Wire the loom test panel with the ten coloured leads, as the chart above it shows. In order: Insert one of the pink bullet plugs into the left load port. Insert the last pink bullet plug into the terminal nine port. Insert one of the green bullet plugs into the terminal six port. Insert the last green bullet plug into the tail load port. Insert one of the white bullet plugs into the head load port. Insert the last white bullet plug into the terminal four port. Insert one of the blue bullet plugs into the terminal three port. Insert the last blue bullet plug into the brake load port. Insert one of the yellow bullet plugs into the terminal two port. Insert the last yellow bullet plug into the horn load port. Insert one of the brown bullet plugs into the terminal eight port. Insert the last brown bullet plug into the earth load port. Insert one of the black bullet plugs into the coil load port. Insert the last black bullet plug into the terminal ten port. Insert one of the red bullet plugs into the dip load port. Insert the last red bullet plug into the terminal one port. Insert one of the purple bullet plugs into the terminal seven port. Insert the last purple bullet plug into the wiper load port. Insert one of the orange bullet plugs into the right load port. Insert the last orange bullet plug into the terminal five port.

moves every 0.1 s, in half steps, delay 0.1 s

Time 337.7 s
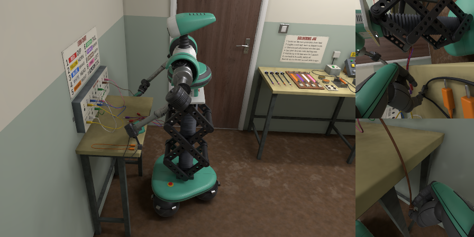C531 R429773730520582446404506474000t514537624i517558625m506544567r490540559l479540554e502675774 L444735584450567555426500432010t515471624i515435625m507457574r490460566l479461559e508643529

R500476506506500502500
R502452511509500504500
R505426515515498506500t505526489m500501498r500501498l500501499
R508410514517494506500
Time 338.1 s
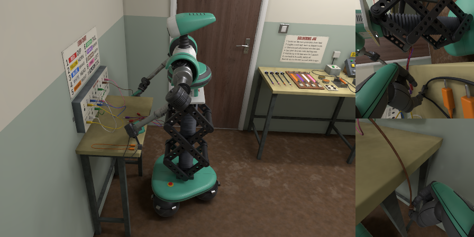C531 R429768731519584449404506474000t514537624i517558625m506544564r490541558l478541552e503670777 L444735584450567555426500432010t515471624i515435625m507457574r490460566l479461559e508643529

R508400512516490508500
R508398507516486508500t505526488r499502499l500501499
R507398503515484510500
R507402498515482510500
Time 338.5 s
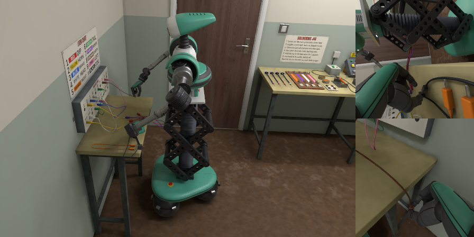C531 R431750734517590460405504470000t515537624i517558625m506545562r490542556l478542551e509653784 L444735584450567555426500432010t515471624i515435625m507457574r490460566l479461559e508643529

R500412489519476512500
R493422480525472514500
R484436468528466517500
R478448462529462520500
